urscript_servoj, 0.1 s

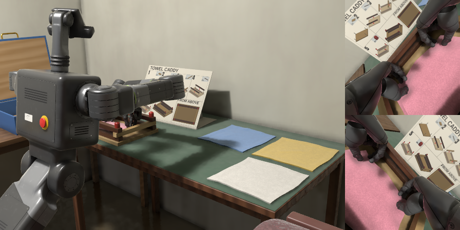R joints 99 5 -98 101 -128 79 -91, 466 105 800, -4 -1 -100, 97 23 -4, 14, tips 15 32 125, 23 62 126, 6 61 125, -10 40 66, -21 39 59. L joints 85 73 -83 120 64 -55 33, 476 274 798, -4 1 -100, -93 35 4, 14, tips 15 -33 124, 24 -61 125, 7 -61 125, -10 -40 66, -22 -39 59. Torso joints 180. Base. Camera -674 -1133 1349, 73 62 -29, 64 -77 -3
servoj([1.7208, 0.0921, -1.7171, 1.7634, -2.2328, 1.3789, -1.5910]) # right
rq_move(217) # right
set_thumb([0.015, 0.032, 0.125]) # right
set_index([0.023, 0.062, 0.126]) # right
set_middle([0.006, 0.061, 0.125]) # right
set_ring([-0.010, 0.040, 0.066]) # right
set_little([-0.021, 0.039, 0.059]) # right
servoj([1.4756, 1.2662, -1.4500, 2.0929, 1.1254, -0.9630, 0.5744]) # left
rq_move(219) # left
set_thumb([0.015, -0.033, 0.124]) # left
set_index([0.024, -0.061, 0.125]) # left
set_middle([0.007, -0.061, 0.125]) # left
set_ring([-0.010, -0.040, 0.066]) # left
set_little([-0.022, -0.039, 0.059]) # left
set_torso([0.180])
set_base([0.000, 0.000, 0.0000])

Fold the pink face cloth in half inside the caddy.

servoj([1.7203, 0.0952, -1.7195, 1.7524, -2.2341, 1.3707, -1.6004]) # right
rq_move(221) # right
set_thumb([0.014, 0.033, 0.124]) # right
set_index([0.024, 0.062, 0.126]) # right
set_ring([-0.010, 0.041, 0.065]) # right
set_little([-0.021, 0.040, 0.058]) # right
servoj([1.4741, 1.2520, -1.4492, 2.0739, 1.1244, -0.9592, 0.5691]) # left
rq_move(224) # left
set_thumb([0.015, -0.036, 0.124]) # left
set_index([0.023, -0.061, 0.125]) # left
set_middle([0.006, -0.061, 0.125]) # left
set_ring([-0.010, -0.041, 0.066]) # left
set_little([-0.021, -0.039, 0.059]) # left
